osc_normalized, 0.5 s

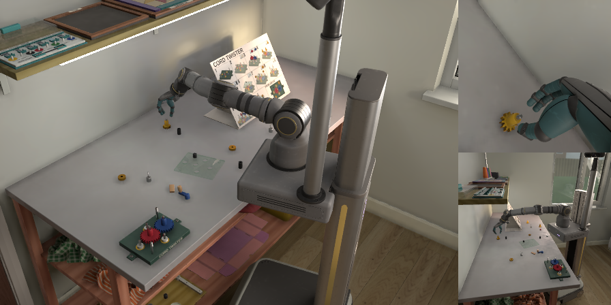R 659 -234 71, 0 0 -100, 99 -10 0, 29, tips 12 19 105, 20 60 105, 5 61 105. Base. Camera -271 1338 1110, 31 -76 -57, -92 -38 0

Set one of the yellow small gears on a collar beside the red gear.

[0.025, 0.014, -0.211, 0.000, 0.000, 0.000, 0.28, 0.000, 0.000, 0.000, 0.000, 0.000, 0.000, 0.000, 0.000, 0.000, 0.000, 0.000, 0.000]
